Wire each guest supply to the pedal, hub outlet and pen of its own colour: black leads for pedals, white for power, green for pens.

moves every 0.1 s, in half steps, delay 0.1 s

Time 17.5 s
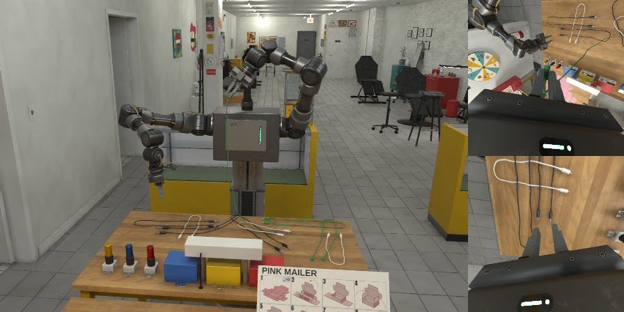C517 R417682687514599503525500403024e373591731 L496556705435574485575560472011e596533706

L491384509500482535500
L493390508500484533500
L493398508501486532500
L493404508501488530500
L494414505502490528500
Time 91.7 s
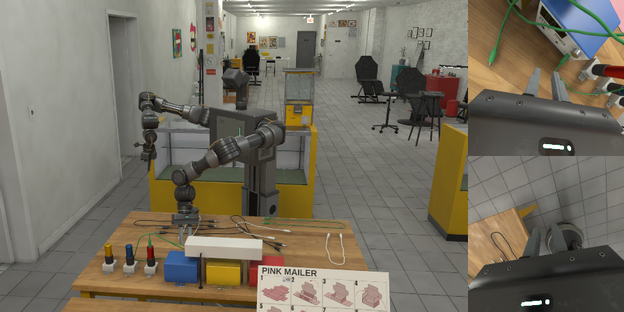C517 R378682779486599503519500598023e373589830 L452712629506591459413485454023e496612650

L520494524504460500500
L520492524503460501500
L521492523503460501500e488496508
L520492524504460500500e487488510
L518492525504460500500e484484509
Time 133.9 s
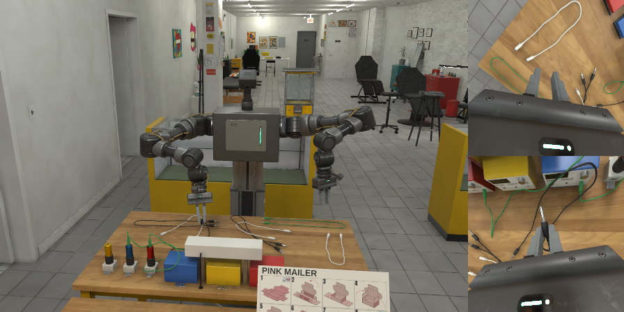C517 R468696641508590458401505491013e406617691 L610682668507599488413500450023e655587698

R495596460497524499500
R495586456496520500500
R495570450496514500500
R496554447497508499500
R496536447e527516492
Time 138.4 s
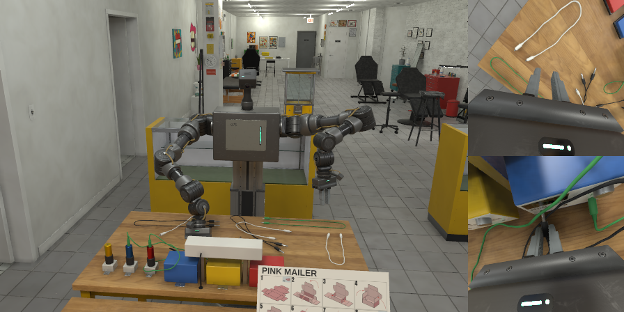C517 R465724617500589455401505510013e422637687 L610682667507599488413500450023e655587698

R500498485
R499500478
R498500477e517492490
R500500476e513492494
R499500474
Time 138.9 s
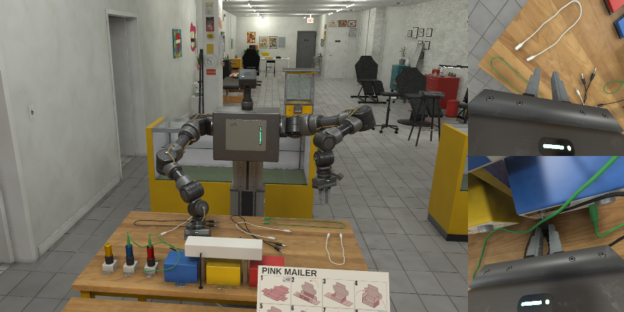C517 R465723614500590456401505510013e425636685 L610682668507599488413500450023e655587698

R499500468
R498500466
R498500472
hold
R499500474
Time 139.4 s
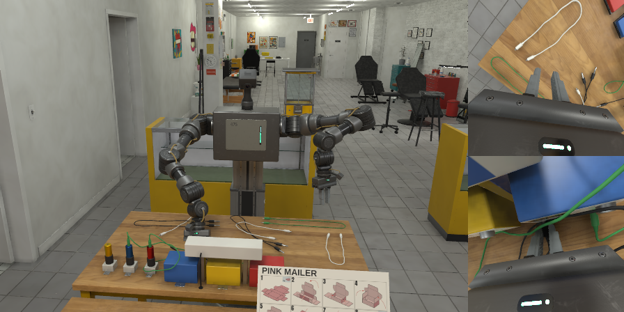C517 R465723612500590457401505509013e428636684 L610682669507599488413500450023e655587698

hold
hold
R498500472
R497500469
hold
hold
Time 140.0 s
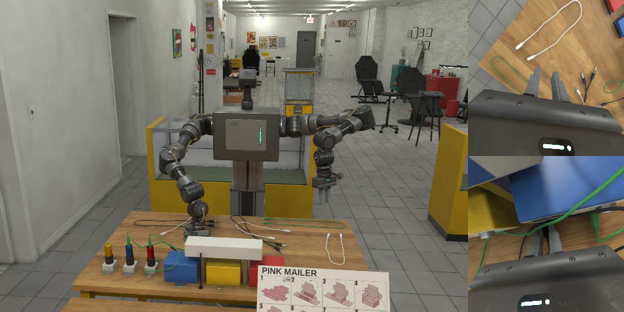C517 R465723612500590457401505509013e428636684 L610682669507599488413500450023e655587698

R499500468
hold
hold
R500500485
R501500497
R501500502
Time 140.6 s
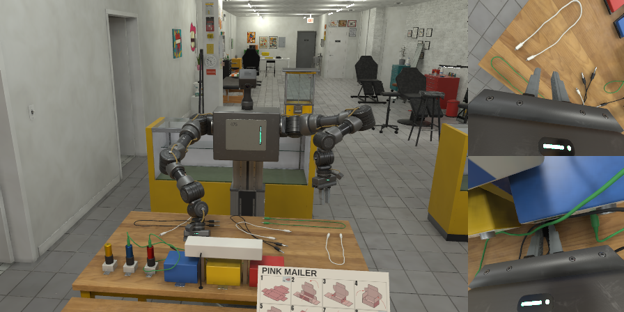C517 R465723612500590457401505510013e427637684 L610682668507599488413500450023e655587698

hold
hold
hold
hold
R503498507
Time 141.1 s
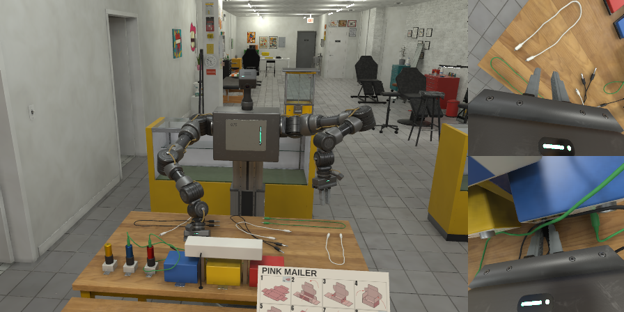C517 R465724612500589455401505510013e426637685 L610682668507599488413500450023e655587698

R502498514
R503498521
R503498527
R504498533
R504498538
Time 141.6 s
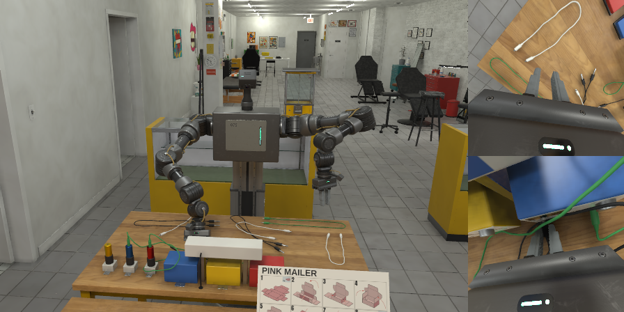C517 R465724613500589454401505510013e423637686 L610683667507599489413500450023e655587698

R506498537
R504498529
R502500519e488494503
R498502516
R500502511
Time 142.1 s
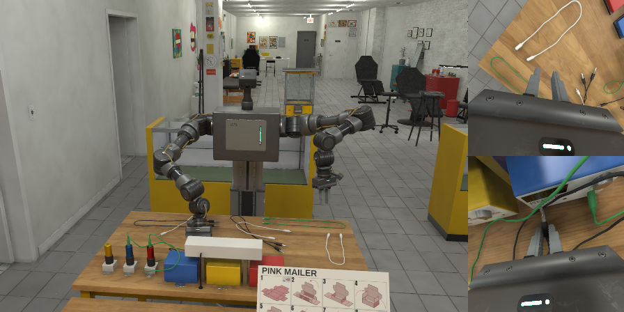C517 R466723620500589455401505509013e420637687 L610682668507599488413500450023e655587698

hold
hold
hold
hold
R500494509502498499500
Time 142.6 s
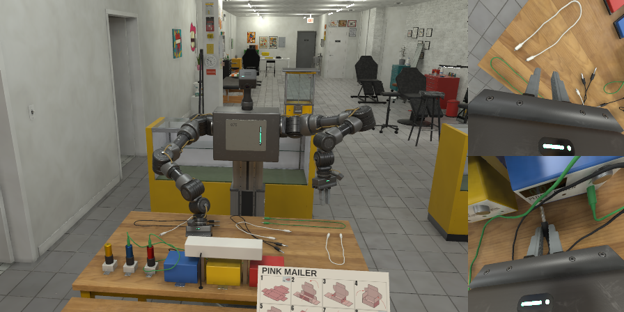C517 R466723621500589455401505509013e420637687 L610682668507599488413500450023e655587698

R500488520
R501476537504496500500
R505466550506492499500
R509450564511488500500
R514438570513486499500e472452502
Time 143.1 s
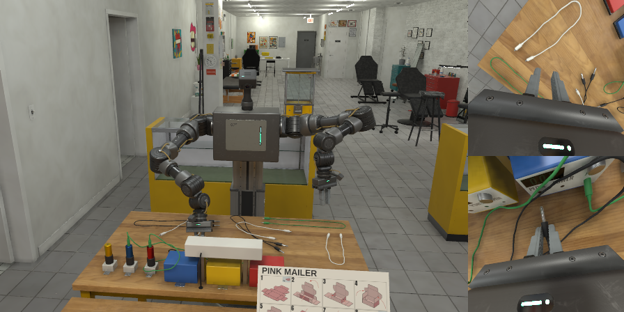C517 R467718629503591458400506505013e414633689 L610682667507599488413500450023e655587698

R519424571515484500500
R522412567518482501500
R529402564519478503500e505420487
R531396563519478503500e514388483
R532394560519478503500e521372488
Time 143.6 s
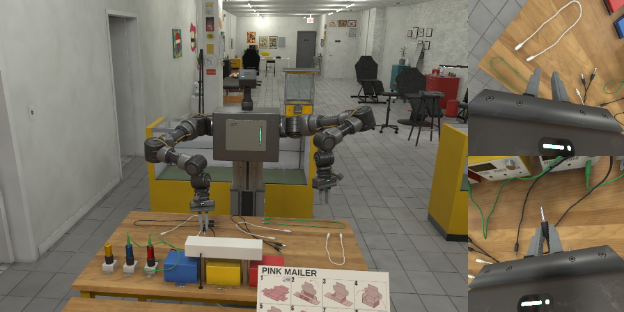C517 R472697646508595470401506490013e412614687 L610682667507599488413500450023e655587698

R530392561520478504500e524368496
R531394563520478504500e528374503
R530394561520478504500e531378510
R530394561520478504500e532382518
R529394559518478505500e533390525
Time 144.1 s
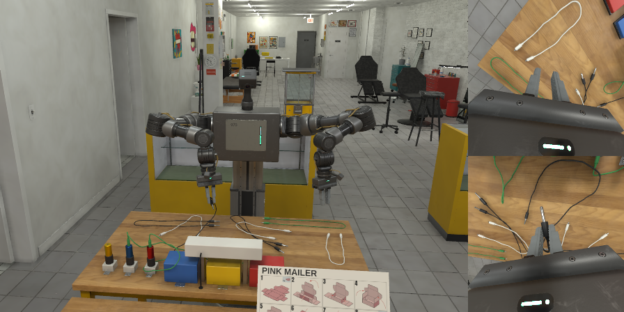C517 R479674659509598485403505475013e417589687 L610682667507599488413500450023e655587698

R525404555516480506500e530410524
R521418547515482504500e527432521
R518438534512486503500e522444519
R512460521508492503500e522450519
R505480511e515468513
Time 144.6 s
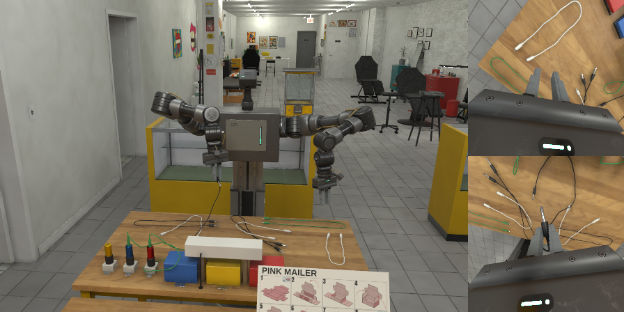C517 R485652672507600499408506460013e424568693 L610682668507599488413500450023e655587698

hold
R501498502
hold
hold
hold
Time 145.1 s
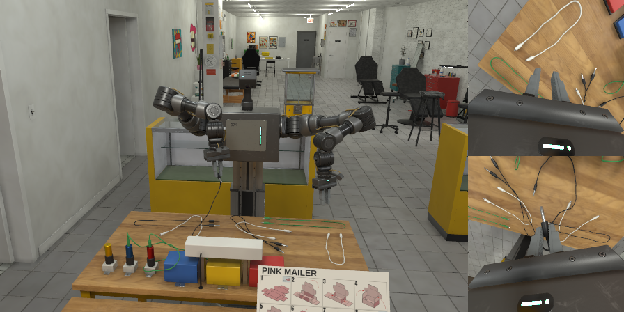C517 R486649673506600500409505459013e426564694 L610682667507599488413500450023e655587698

hold
hold
hold
hold
hold
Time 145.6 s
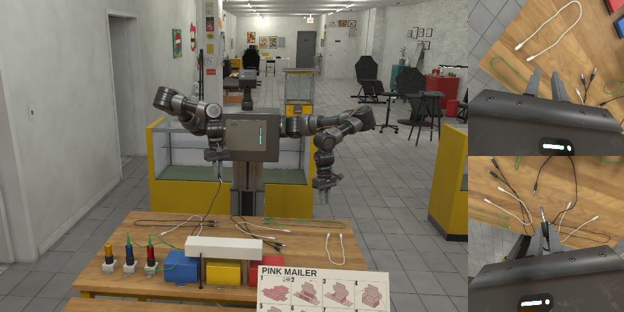C517 R486649673506600500409505459013e426564694 L610682667507599488413500450023e655587698

hold
hold
R498510496
R494524492497502499500
R491546484494506496500
R486566478491512495500
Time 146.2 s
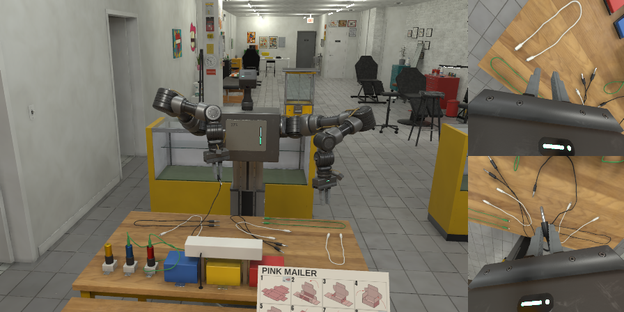C517 R485654671507600498408506461013e424568693 L610682668506599488413500450023e655587698

R480584472489514496500
R479594468488516497500e483564477
R480600465487516495500e484568479
R480600465485516496500
R479602463485516496500
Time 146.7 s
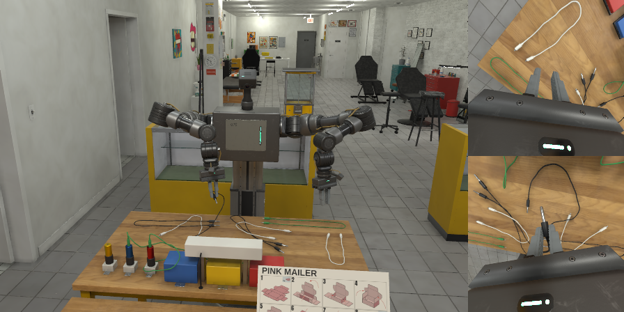C517 R480677663509599488404505473013e420584687 L610682667507599488413500450023e655587698

R478600466485516496500
R477600464486518498500e491576489
R476598462486518498500
R477590453486518498500
R475582445484518498500
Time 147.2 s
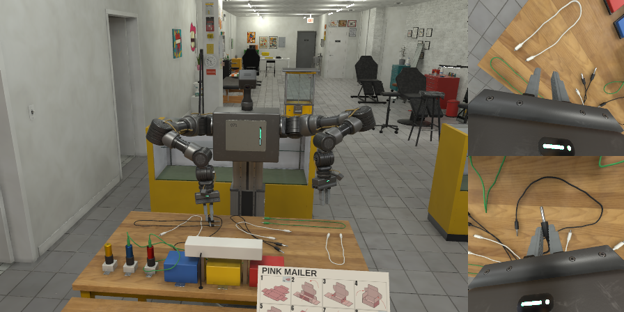C517 R474702654508596475401505486013e417604685 L610682668507599488413500450023e655587698

R475570435484518498500
R473562426484518498500
R473552422484518498500e497562503
R476544423485518500500
R482536427487516499500
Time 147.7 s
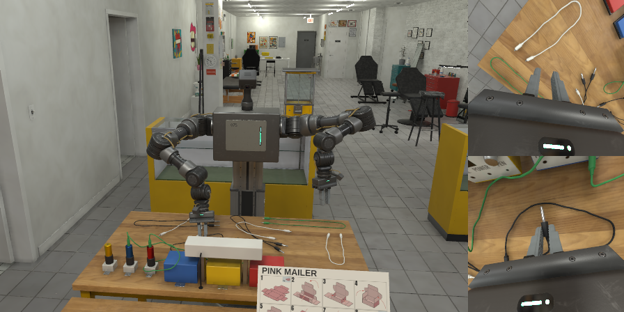C517 R468717636504592462400505501013e417620685 L610682667507599488413500450023e655587698

R488530431489512500500
R493522442491508500500
R496516451494506501500
R497510464496504500500
R498508477
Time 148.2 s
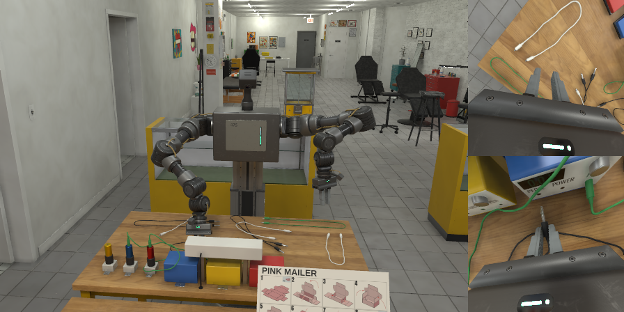C517 R465723623501590456400505509013e423626684 L610682667507599488413500450023e655587698

hold
hold
R500498500
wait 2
R501498493
R501498487
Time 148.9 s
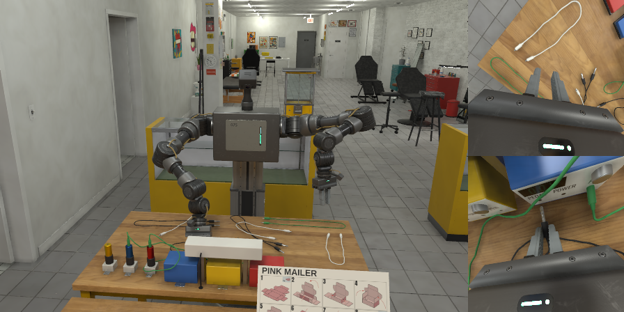C517 R465724621501590456401505509013e423627684 L610682667507599488413500450023e655587698

R500498485
R497500488e509496496
R498500490
R500498491
R500500491
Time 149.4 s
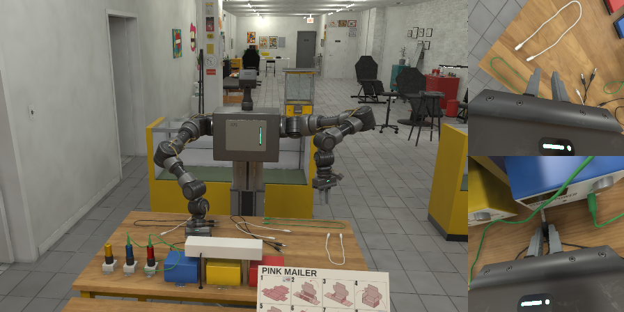C517 R465723618501590456401505509013e425627683 L610682667507599488413500450023e655587698

R500500491
hold
hold
hold
R499500492
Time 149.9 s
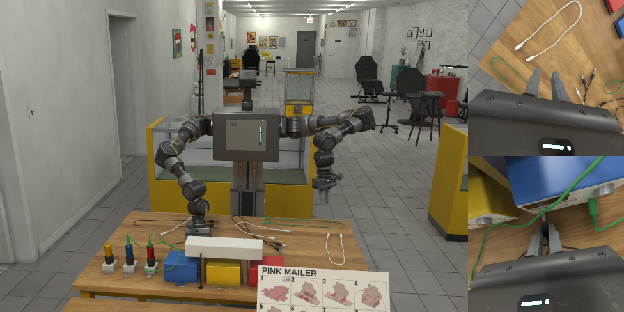C517 R465723617501590456401505509013e426627682 L610682667507599488413500450023e655587698

R499500483
R497500479
R498500477
R497500475
R498500472
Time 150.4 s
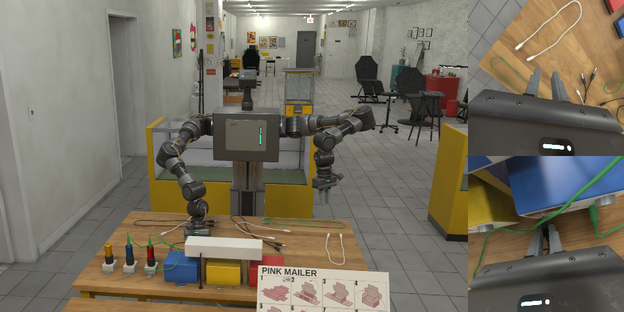C517 R465723614501590457400505509013e428628682 L610682668507599488413500450023e655587698

R496500467
R497500464496502500500
R497500469
hold
hold
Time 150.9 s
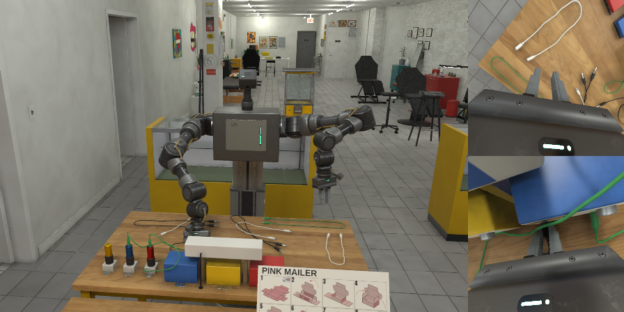C517 R464723611501590457401505509013e431628681 L610682668506599488413500450023e655587698

hold
hold
R498498477
R497500473
hold
R497500475
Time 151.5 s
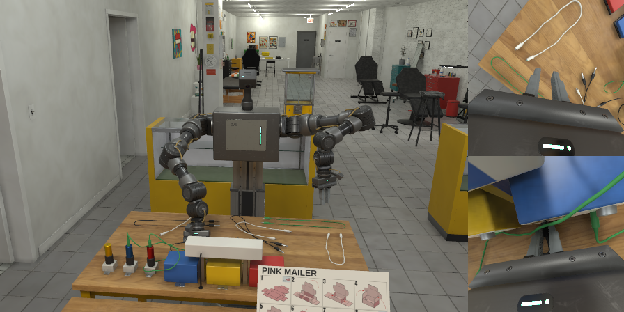C517 R464723611501590457401505509013e431629681 L610682669506599488413500450023e655587698

R499498483
R499498492
R499498498
R501498502e494492501
R501498502
